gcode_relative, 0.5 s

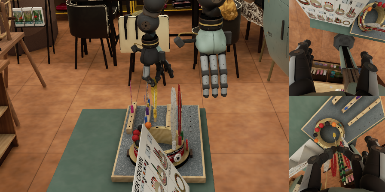R 520 -146 1094, -5 -5 -100, -66 -75 8, 0, tips 0 -9 144, 23 78 145, 0 5 146, -23 78 145. L 387 215 1258, 0 0 -100, 0 -100 0, 126, tips 0 76 145, 23 -74 147, 0 -74 147, -23 -74 147. Base. Camera 589 1218 1727, -2 -89 -45, -100 5 -5

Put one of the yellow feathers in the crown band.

T1 G91 G1 X4.1 Y63.8 Z0.4 A-0.3 B0.4 C20.7 S0.1
T2 G91 G1 X0.0 Y0.3 Z0.0
